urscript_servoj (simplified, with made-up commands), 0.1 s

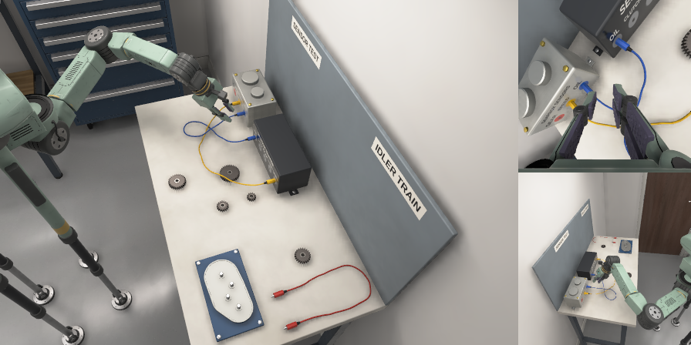R joints -28 103 75 108 97 82 -5, 730 -275 99, 43 -25 -87, -89 -25 -37, 27. Torso joints 596. Base. Camera 101 -1002 1073, 44 39 -81, 70 -71 4
servoj([-0.4857, 1.7971, 1.3165, 1.8904, 1.6908, 1.4230, -0.0871])
rq_move(198)
set_torso([0.596])
set_base([0.000, 0.000, 0.0000])

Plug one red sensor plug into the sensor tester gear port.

servoj([-0.5127, 1.8155, 1.3054, 2.0000, 1.7259, 1.3781, 0.1317])
set_base([0.000, 0.000, -0.0002])
